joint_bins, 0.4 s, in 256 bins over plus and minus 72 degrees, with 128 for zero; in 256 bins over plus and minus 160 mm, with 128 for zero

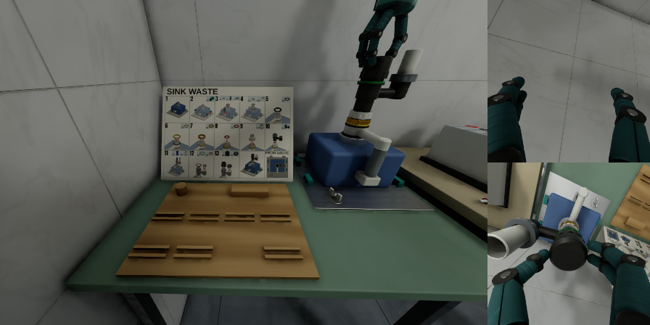R joints 74 94 -43 75 97 -104 -84, 456 -552 318, 0 0 -100, 7 100 0, 58, tips 0 -38 145, 12 37 146, -12 36 146. L joints 163 -18 43 60 98 103 -167, 357 34 901, 91 40 -10, 0 -23 -97, 126, tips 0 75 145, 12 -74 147, -12 -74 147. Torso joints 451. Base. Head -27 29. Camera 187 -42 287, 78 -40 -48, -46 -89 0

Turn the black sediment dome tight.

127 128 129 129 128 129 45 113 128 130 128 128 126 128 128 126 128 127 128 128 129 128 128 128 255 128 128 128 128 128 128 128 128 128 129 128 128 128 128 128
